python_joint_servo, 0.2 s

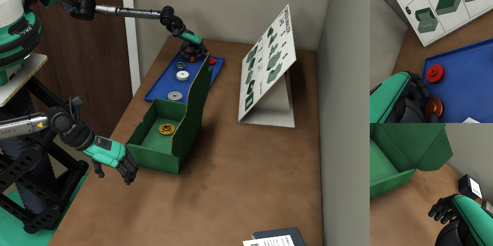R joints 37 77 -49 122 52 -51 36, 454 -266 899, -1 0 -100, 97 24 -1, 56, tips 15 12 125, 21 82 125, 4 82 125, -12 83 121, -27 85 110. L joints 8 50 -1 82 37 -53 22, 499 527 794, -1 0 -100, -92 -39 1, 18, tips 17 -24 106, 17 -70 107, 6 -44 74, -10 -40 65, -22 -39 59. Torso joints 287. Base. Camera 788 -924 1656, -17 75 -64, 98 22 0
right.servo_j([0.645, 1.343, -0.847, 2.126, 0.911, -0.897, 0.626])
right.gripper.move(0.056)
right.move_thumb(0.015, 0.012, 0.125)
right.move_index(0.021, 0.082, 0.125)
right.move_middle(0.004, 0.082, 0.125)
right.move_ring(-0.012, 0.083, 0.121)
right.move_little(-0.027, 0.085, 0.110)
left.servo_j([0.143, 0.870, -0.011, 1.427, 0.648, -0.924, 0.378])
left.gripper.move(0.018)
left.move_thumb(0.017, -0.024, 0.106)
left.move_index(0.017, -0.070, 0.107)
left.move_middle(0.006, -0.044, 0.074)
left.move_ring(-0.010, -0.040, 0.065)
left.move_little(-0.022, -0.039, 0.059)
torso.move(0.287)
base.move(0.000, 0.000, 0.000)

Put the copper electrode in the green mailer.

right.move_thumb(0.015, 0.012, 0.124)
right.move_index(0.021, 0.083, 0.125)
right.move_ring(-0.012, 0.082, 0.121)
left.servo_j([0.145, 0.869, -0.012, 1.424, 0.646, -0.923, 0.378])
left.gripper.move(0.020)
left.move_thumb(0.017, -0.022, 0.106)
left.move_index(0.017, -0.071, 0.108)
left.move_ring(-0.010, -0.040, 0.066)
